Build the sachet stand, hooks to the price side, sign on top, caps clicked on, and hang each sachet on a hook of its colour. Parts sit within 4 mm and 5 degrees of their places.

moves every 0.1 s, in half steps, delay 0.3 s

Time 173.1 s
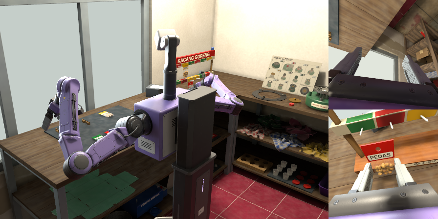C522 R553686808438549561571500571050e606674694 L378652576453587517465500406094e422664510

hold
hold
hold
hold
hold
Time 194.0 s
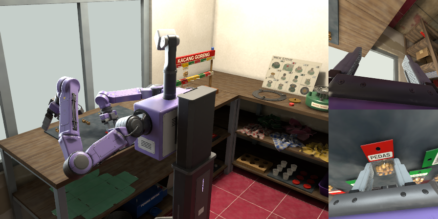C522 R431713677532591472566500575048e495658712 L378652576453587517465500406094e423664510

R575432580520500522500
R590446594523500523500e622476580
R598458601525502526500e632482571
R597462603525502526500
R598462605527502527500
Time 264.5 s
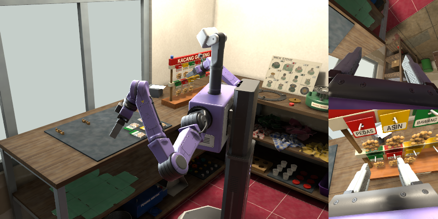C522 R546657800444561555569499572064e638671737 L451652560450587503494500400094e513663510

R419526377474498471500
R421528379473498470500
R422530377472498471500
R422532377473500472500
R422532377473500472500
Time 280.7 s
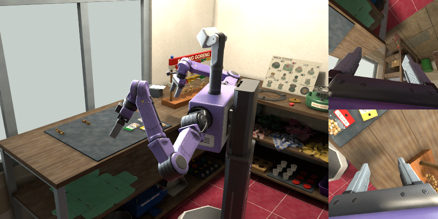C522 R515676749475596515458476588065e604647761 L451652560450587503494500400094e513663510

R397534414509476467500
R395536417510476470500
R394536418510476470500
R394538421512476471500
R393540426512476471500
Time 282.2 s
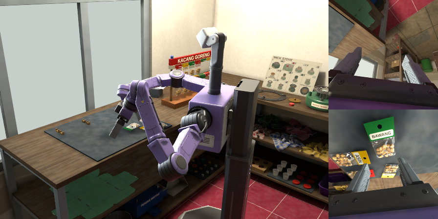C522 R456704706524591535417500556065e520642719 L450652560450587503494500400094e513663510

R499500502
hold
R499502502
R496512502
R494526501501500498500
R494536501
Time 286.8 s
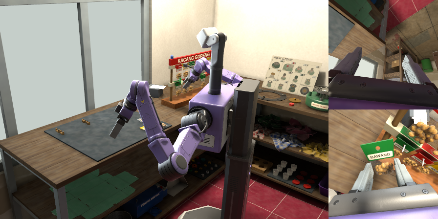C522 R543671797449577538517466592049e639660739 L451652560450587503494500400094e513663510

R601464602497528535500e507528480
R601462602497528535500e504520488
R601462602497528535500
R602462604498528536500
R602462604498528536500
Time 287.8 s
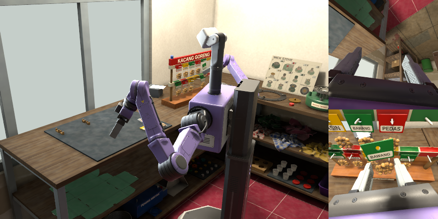C522 R583656838435550557562490578049e640669736 L451652560450587503494500400094e513663510

R487502578
R479506549
hold
hold
hold
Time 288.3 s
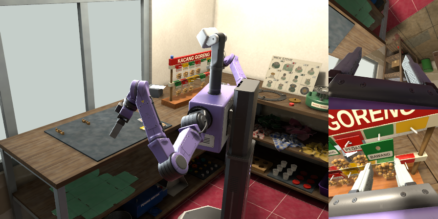C522 R588654856436542564571500571049e632666744 L451652560450587503494500400094e513663510

hold
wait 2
R488502509497500500500
R480506517
R472508524
R470510527
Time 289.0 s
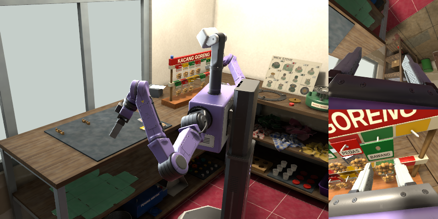C522 R587654857436542564571499571049e631665745 L451652560450587503494500400094e512663510

R471510528500500500500
R474508525
R481506518
hold
hold
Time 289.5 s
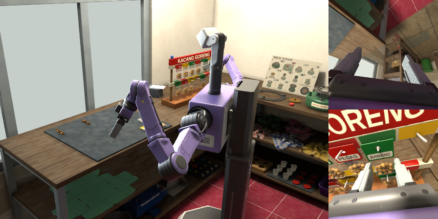C522 R582656862436543564571501571049e627662749 L451652560450587503494500400094e513663510

hold
hold
R500500500500500500512
hold
hold
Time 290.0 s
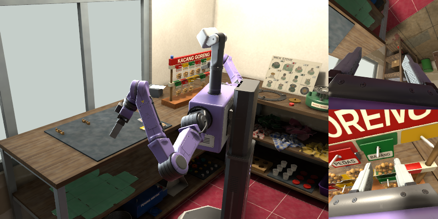C522 R580657863436543564571501571049e626662750 L451652560450587503494500400094e513663510

hold
R510496490
R527490470
R535484443497500498500
R525480414493498492500e556516452
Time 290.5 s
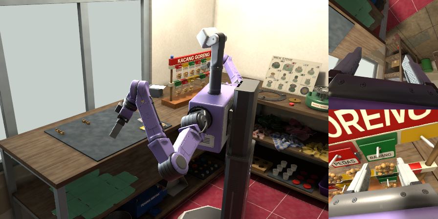C522 R581657863436543564571501571061e626662750 L450652560450587503494500400094e513663510

R496482392488498486500e557508450
R461490379481498478500e549502454
R433498375478498476500e535496466
R419506375475498474500e526482479
R416510375475498474500
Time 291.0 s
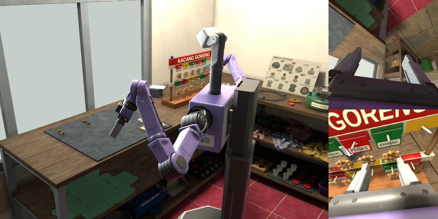C522 R583654847438549561571500571061e635665741 L451652560450587503494500400094e513663510

R414514374475498474500
R414516374475498474500
R413518373475498474500
R414520374473498472505
R416522372475498474500
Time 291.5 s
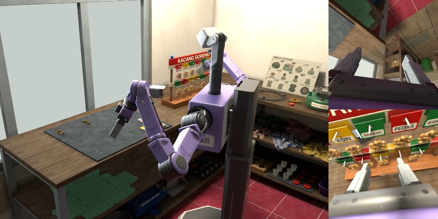C522 R567655823448569551570499571061e639661738 L451652560450587503494500400094e513663510

R416524372475496474510
R416526372475496474500
R416528372475498474503
R416530375475498474500
R417532373475498474500
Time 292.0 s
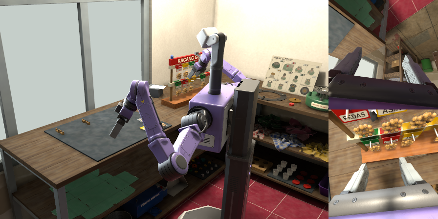C522 R548660795463585537569499573074e636655743 L451652560450587503494500400094e513663510

R419534375475498474500
R419534375475498474500
R420536376475498474500
R420538376476498475500
R420540376476498475500
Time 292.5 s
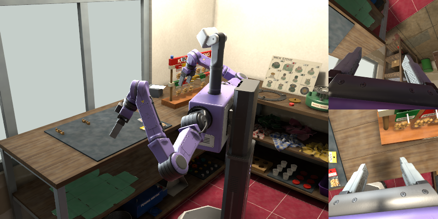C522 R533666773478595523568499573074e622649754 L451652560450587503494500400094e513663510

R421540379476498475500
R421542379476498475500e368494526
R421544379476498475500e365502517
R422546377475498476500e362516507
R422548380477498478500e364518496
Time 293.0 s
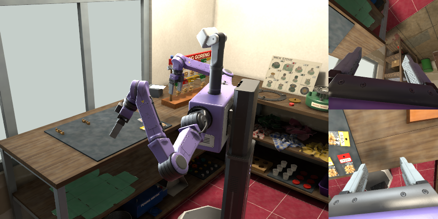C522 R517674748495600507567498574074e598646762 L451652560450587503494500400094e513663510

R424550381477498478500
R424552381477498478500
R424552381477498478500
R423554383477500478500
R424556384477500478500
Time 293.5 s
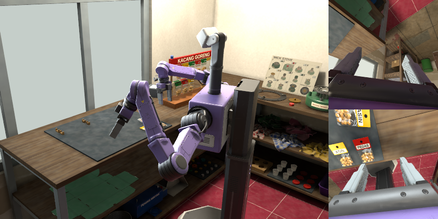C522 R502683724512599491566499575074e570649761 L451652560450587503494500400094e513663510

R427562391478500479500
R434570398480498480500e405556437
R447576418484500485500e427558443
R463578445489500492500
R480566473
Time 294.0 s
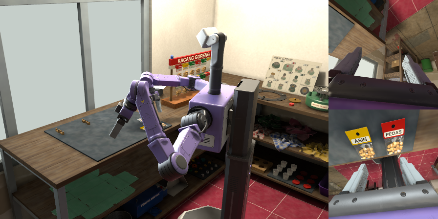C522 R487695701528593477565499576074e546656751 L450652560450587503494500400094e513663510

R492542491497500500500
hold
hold
hold
hold
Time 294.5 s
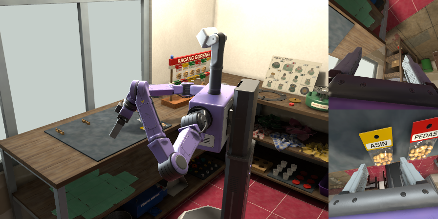C522 R483706694532590472565500576074e541664745 L451652560450587503494500400094e513663510

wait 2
R499514502
R498526503
R498538503
R498538503
R499528502
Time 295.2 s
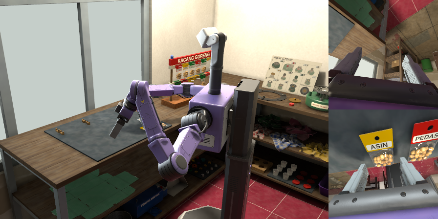C522 R482708694532591472565500576074e541665745 L451652560450587503494500400094e513663510

hold
hold
R500500500500500500473
hold
hold
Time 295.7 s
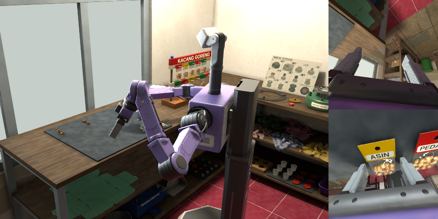C522 R482713695532591472565500576071e541667745 L451652560450587503494500400094e513663510

hold
R500494500
R503470502
R507440510502500501497
R524420535507502508500
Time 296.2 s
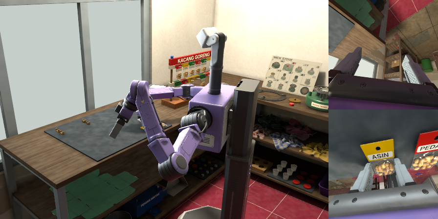C522 R482713695532591472565500576049e541667745 L450652560450587503494500400094e513663510

R543416562514502515500
R563428589520502520500
R576442606523500522500
R581452615525500526500
R583458619525500526500e639472554
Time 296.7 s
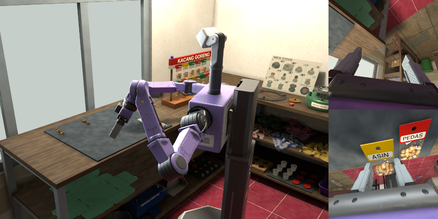C522 R489698705524595479566500575049e548659752 L450652560450587503494500400094e513663510

R585462621525502526500
R586464622528502526500
R586468622528502526500
R586470622528502526500
R586472622527502528500
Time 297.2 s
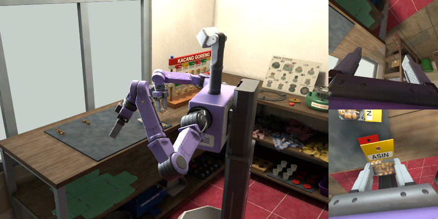C522 R504691726507600494566500575049e575653762 L451652560450587503494500400094e513663510

R585472623527502528500
R587474625527502528500
R588478623527502528500
R588480623527500528500
R588482623527500528500e642490414
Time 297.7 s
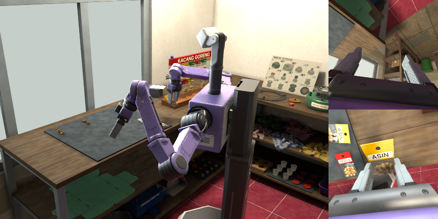C522 R521685750488598512568499574049e608648760 L451652560450587503494500400094e513663510

R588486623527502528500e629498407
R588488623528502529500
R588490623528502529500
R588492623528502529500
R588496623527502528500
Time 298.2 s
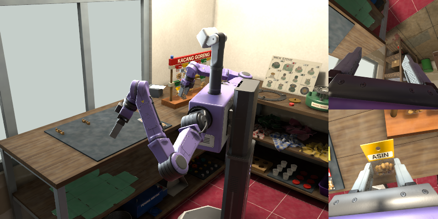C522 R538682775469590530568499573049e636647743 L451652560450587503494500400094e513663510

R589498621527504528500e551542425
R589502621528502529500e535546436
R589504621528502529500
R589506621528502529500
R589510621527502530500
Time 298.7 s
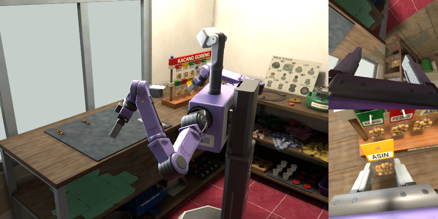C522 R555681800453576546569499572049e649655727 L451652560450587503494500400094e513663510

R589512621526502529500
R585514621527502528500
R568520620524504525500
R540524617522504521500
R504524602514502515500
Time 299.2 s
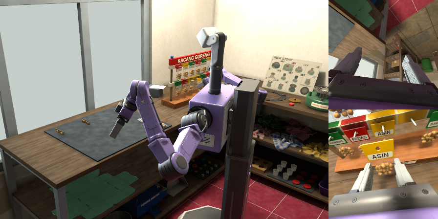C522 R575683826440553559570500571049e649667721 L451652560450587503494500400094e513663510

R477520580
R473512550505500504500
R482504524
hold
hold
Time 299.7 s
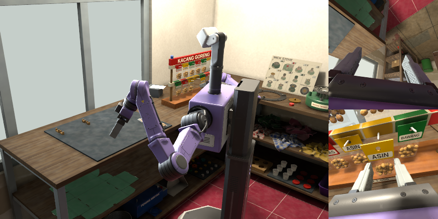C522 R576687843436543564571500571049e642674730 L451652560450587503494500400094e513663510

hold
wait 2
R491500506
R483502512
R476504519
R474504521
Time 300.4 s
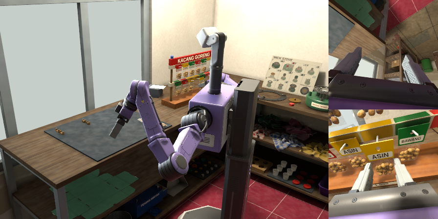C522 R575687844436542564571500571049e641674731 L451652560450587503494500400094e513663510

R476504522
R479506522
R479506522
R479506522
hold
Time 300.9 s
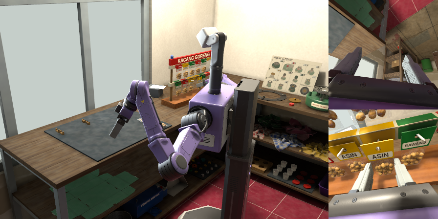C522 R570688848436542564571500571049e638673736 L451652560450587503494500400094e513663510

hold
R498500503
R500500500
hold
hold
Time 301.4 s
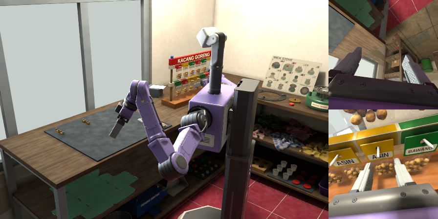C522 R567689851436542564571500571049e635673739 L451652560450587503494500400094e513663510

R500500500500500500512
hold
hold
hold
R510498490e512496491
R526492475
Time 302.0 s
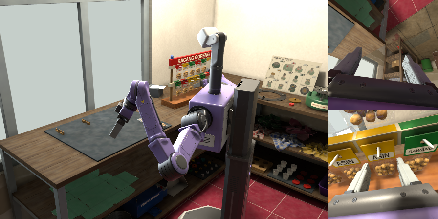C522 R567689851436542564571500571061e635673739 L451652560450587503494500400094e513663510

R537484447497500498500
R530472420493500492500
R505466399486500485500
R472468387480498477500
R444474384473498472500
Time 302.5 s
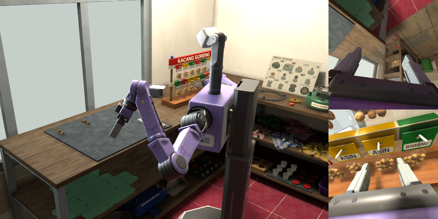C522 R572687844437544564571500571061e640672733 L451652560450587503494500400094e513663510

R428480382470498470500
R422484380469498467500
R422486377470498467500
R423490375470498467504
R423494375470498467500e475444544
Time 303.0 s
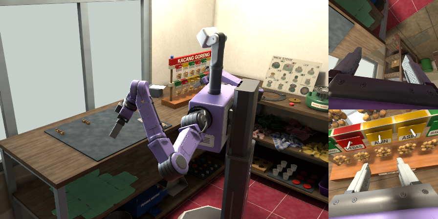C522 R563682822446564554570499571061e646662729 L451652560450587503494500400094e513663510

R423498375468498469510e463448553
R423500375469498467500e453452557
R423502375468498469503
R424506374469498467500
R424510374469498467500
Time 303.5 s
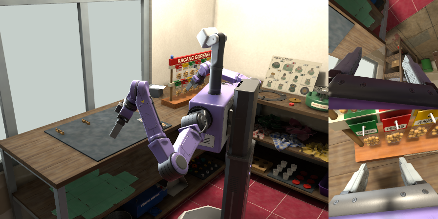C522 R548680797461584539569498572071e642651737 L451652560450587503494500400094e513663510

R423512373469498467500
R424514374469498467500
R424516374468498469500
R427520373468498469500
R427522373470498470500
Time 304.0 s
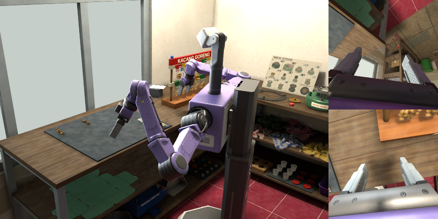C522 R533682772481596520568498573074e625647752 L451652560450587503494500400094e513663510

R428524376471498468500
R428526376471498468500e357518531
R429530377471498468500e356524515
R429534377470498470500
R430536380470498470500
